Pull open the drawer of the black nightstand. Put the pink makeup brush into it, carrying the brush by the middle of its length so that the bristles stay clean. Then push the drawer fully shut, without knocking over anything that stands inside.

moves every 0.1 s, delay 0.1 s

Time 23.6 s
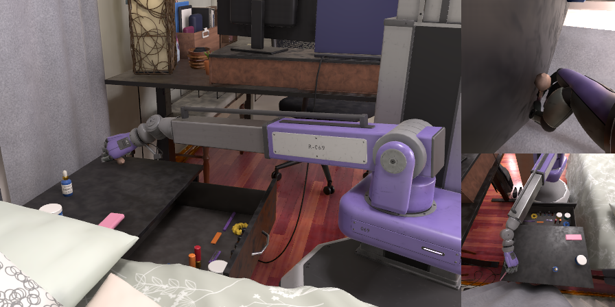C521 R395651632450557566423505437000t518536604i520556603m507536585r491531576l482532569e459614603

Rt500504498i501495498m500498496r500499496l502500496
R500497499m500498496r500499496l502500496
R500495499m500498496r500499496
R500493499m500499496r500499496l501499496
R501490500m500499496r500499496l500499496
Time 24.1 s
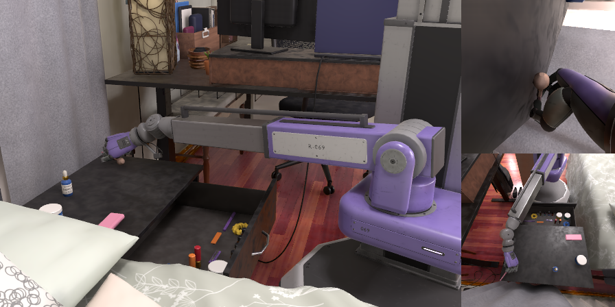C521 R395649632450557566423505437000t518537604i520557604m507533579r492530572l484531562e459613603

R501491500m500499496r500499496
Rm500499496r500499496l500500497
Rm500499496r500499496
hold
Rm500500497r500500497l501501499
R500497499
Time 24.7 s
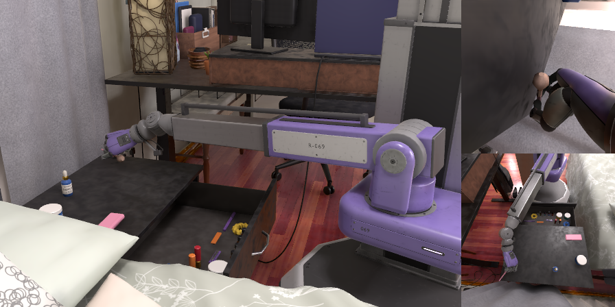C521 R395647632450557566423505437000t518537604i520557604m507531573r492528566l483530557e460611603

R500492499e499493500
R500486500m500501498r500501498e499487499
R500481500e499482500
R500477500e499477499
R500472499e499473499
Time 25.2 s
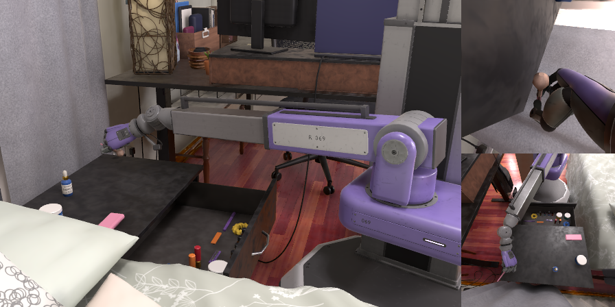C521 R395640632450557566423505437000t518537604i520557604m507532570r492529565l484531557e459604603

R500468499e499470499
R500470499e499472499
R501475500e499476500
R501479500e499479500
R500477500e499478500
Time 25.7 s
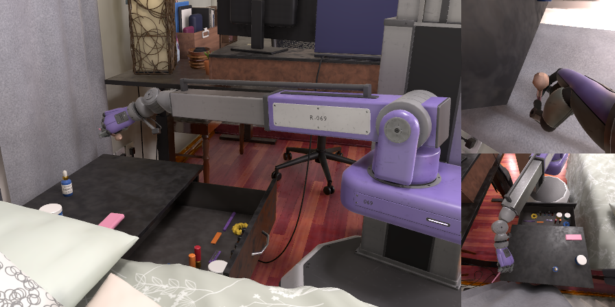C521 R395626632450557566423505437000t518537604i520557604m507532570r492529565l484531557e460590603

R500476499e499477499
R500475499e499476499
R501476499e499476499
R500475500e499476500
R500476500e499476500
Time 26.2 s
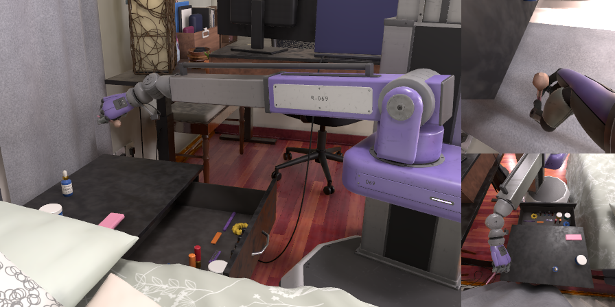C521 R395614632450557566423505437000t518537604i520557604m507532570r492529565l484531557e459578603

R500476500e499476500
R501477499e500477499
R501480499e500480499
R500485499e499486499
R500491500
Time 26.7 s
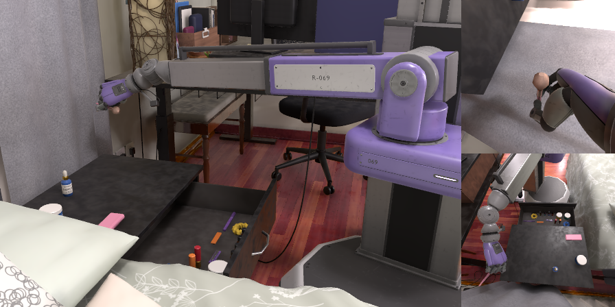C521 R395603632450557566423505437000t518537604i520557604m507532570r492529565l484531557e459567603

hold
hold
hold
hold
R505500496500502499500
R510503493500503499500
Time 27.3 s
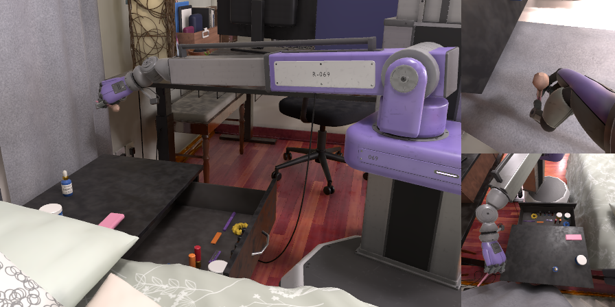C521 R395603632451557566422505437000t518537604i520557604m507532570r492529565l484531557e460567602

R519506487501505498500
R527509482501508498500
R537513476501511497500
R543516473501512497500
R546517471501513496500t501503498i500494496r499500498
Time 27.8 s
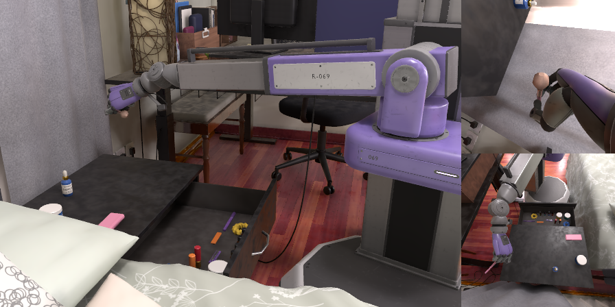C521 R409608624462558572415509448000t518537604i520557604m507532570r492529565l484531557e472571587

R546517471501513496500
R546518471501513496500
R546518471501513496500
R546517471501513496500
R546518471501514496500
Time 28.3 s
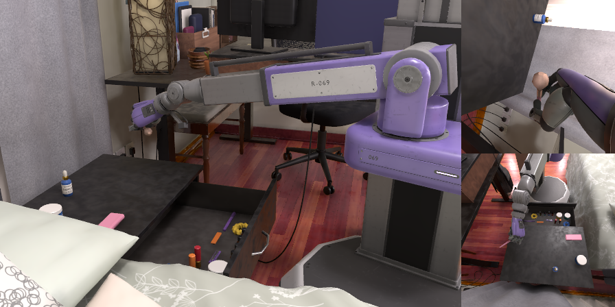C521 R434618609483558580406515469000t518537604i519556603m507532570r492529565l483531556e490577564

R547518472501514496500
R547518471501514495500
R547518471501514495500
R546518472501513496500
R546519472501513496500
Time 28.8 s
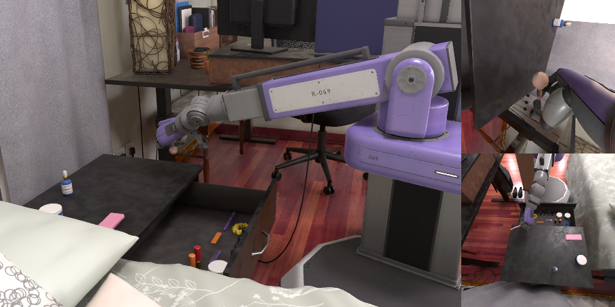C521 R459628594506557582403522492000t518537604i519556603m507532570r492529565l483531556e505583545

R545520472501514496500
R540524476501513496500
R534529480500511496500
R523535486500507497500
R514539492
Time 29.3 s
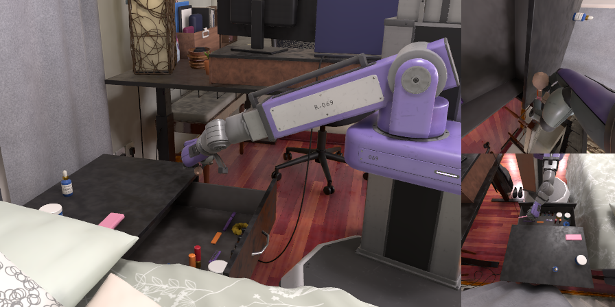C521 R480640582526555580405527512000t518537604i519556603m507532570r492529565l483531556e514594532

R507542496
R504543497
R503543498
R503541498
R502540499
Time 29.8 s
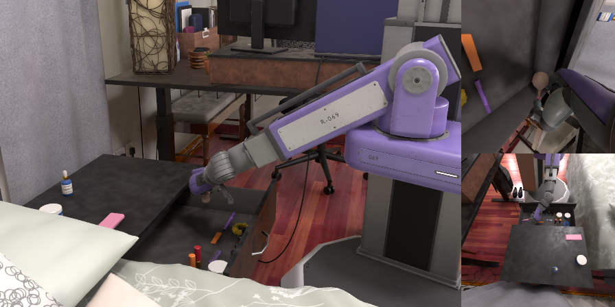C521 R483663580527554579405528513000t518537604i519556603m507532570r492529565l483531556e515612531

R500539499
R495532501
R488524504
R483518506
R482515507
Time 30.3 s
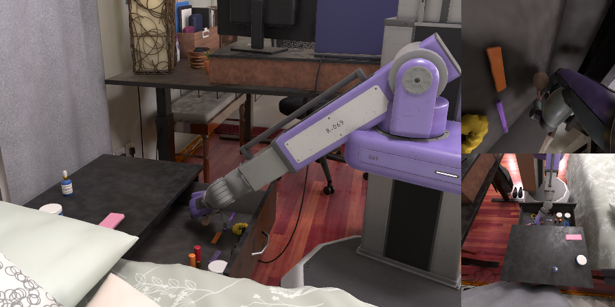C521 R480680581527554579405528514000t518537604i519556603m507532570r492529565l483531556e510627533

R484511506500500501500
R488507504
R494503502
hold
hold
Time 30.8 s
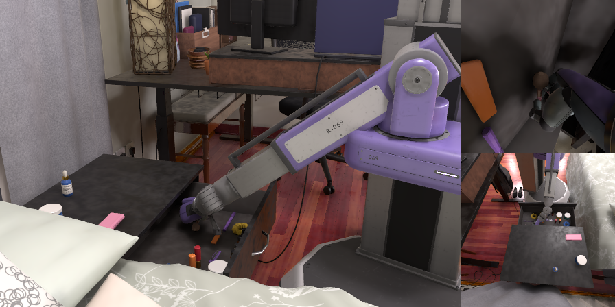C521 R474684584527555579405527514000t518537604i519556603m507532570r492529565l483531556e505631535

hold
R500501500
R500503500
R500505500
R500505499
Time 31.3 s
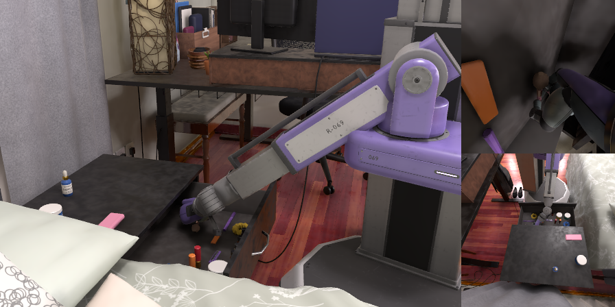C521 R474686584527555579405527514000t518537604i519556603m507532570r492529565l483531556e505632535

R500505499
R500505500
R500506500
R500506500
R500506499
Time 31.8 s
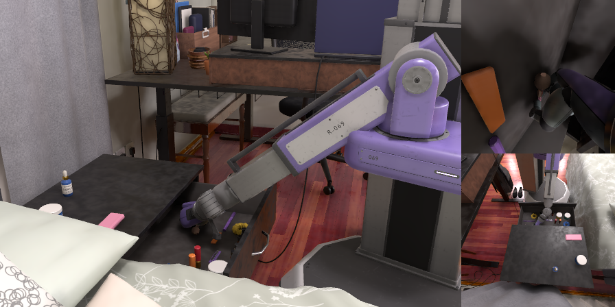C521 R474688584527555579405527514000t519537604i519556603m507532570r492529565l483531556e504634535

R500499499
hold
hold
hold
hold
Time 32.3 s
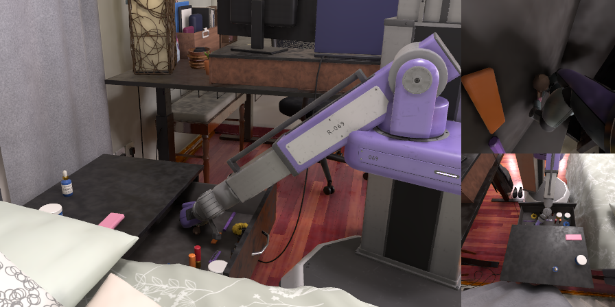C521 R474688583527555579405527514000t519536605i519556603m507532570r492529564l483531556e504634535

hold
Rt500502499i501498499r500500499
Rt500499500i500499500r500500501l501500500
Ri500501500r499500500l499500500
Rr500500499l499500500
Rt500499499i500501500r500500499l500500501
Ri500502500l501500500
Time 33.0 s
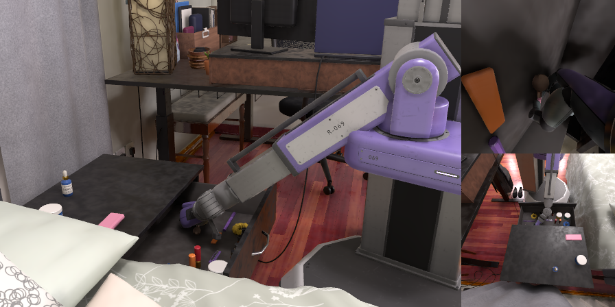C521 R474688583527555579405527514000t519535605i519557603m507532570r492529565l482531556e504634535

Rt500495501i499506501m500500501r500500501l501500501
Rt499492501i498510502m500500503r500501505l500501504
Rt499495501i498510503m500502511r500501506l500500507
Rt499499499i498509503m500501507l500500510
Ri498508503m500503511r500500506l500500506
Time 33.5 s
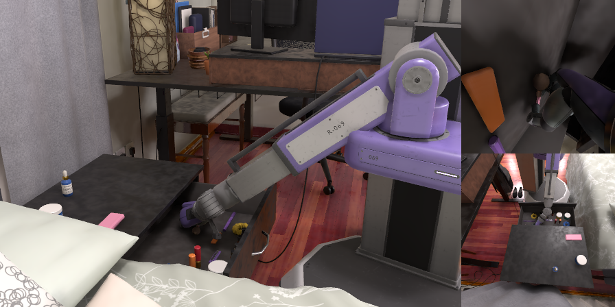C521 R474688583527555579405527514005t518528606i518563603m507533576r492529570l483531561e505634535

Rt500502499m500502507r500500505l500500506
R500499500m499502507r499501503l500500504
R500494500r499501502l500500504
R503489500499500500500i499504502m500501503r499501502
R509486498i500498500r500501502l500501502
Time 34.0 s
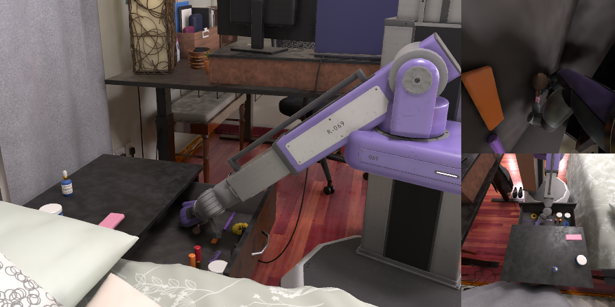C521 R474686583527555579405527513008t518530604i517570606m506536586r491530576l482531569e505631535

R515483495i501496499
R520482493i501495499l500501501
R520478494l500501501
R516472495
R510464497
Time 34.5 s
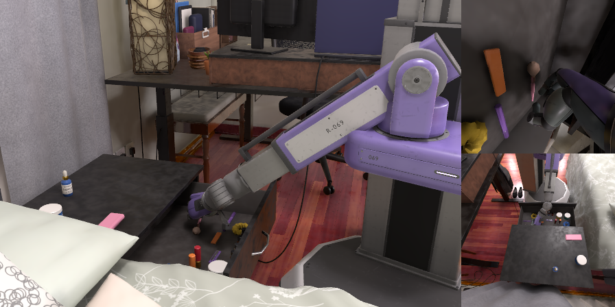C521 R483677581526556579405527513006t518530604i518566605m507536587r491531578l482532570e514621532

R504457499
R501452500
R500450500
R500453500
R500459500501500499500
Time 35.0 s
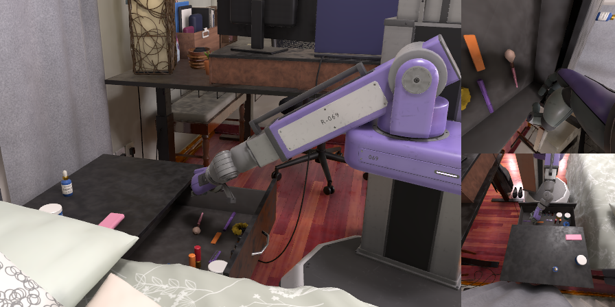C521 R484653580527556578405527513005t518530604i518565605m507536587r491531578l482532570e517600531

R500467500
R500478500
R500488500
hold
R500498500
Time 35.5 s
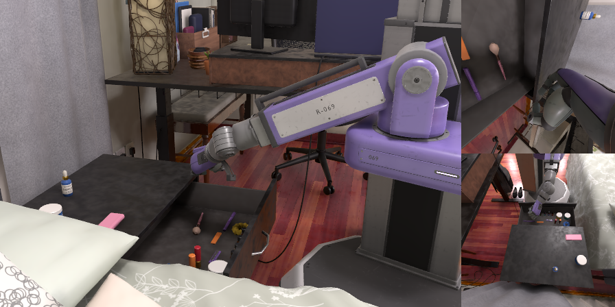C521 R484641580527555579405528513005t518530604i518565605m507536587r491531578l482532570e518591531

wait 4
R500500500
hold
R500500500
hold
hold
R502500502497498499500t499496500i499504500
R505499504495495498500t499492500i499507500
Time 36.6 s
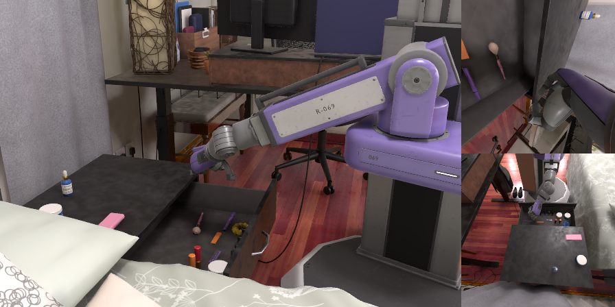C521 R485641581527556578405529512006t518530604i518566605m507536587r491531578l482532570e518591532

R507498511490490496500t499490501i499510500
R507498518486485495500t499489502i499511500
R514497523483482494500t498489505i498511505
R523498523483481493500t498488510i498511510
R533499520482480493500t499489512i499511514
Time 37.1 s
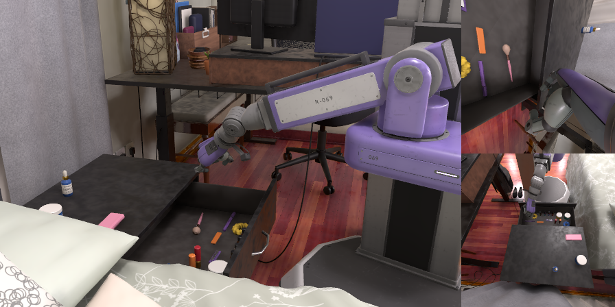C521 R491641589514572568409537480031t516514610i515582610m507536587r491531578l482532570e527583550

R540500515481479493500t500490511i500511511
R548501507480479493500t501489507i500510505
R553502500480479493500t501490504i500510500
R556503492480479493500t501488502i501509498
R557505486480479492500t501490501i501508498
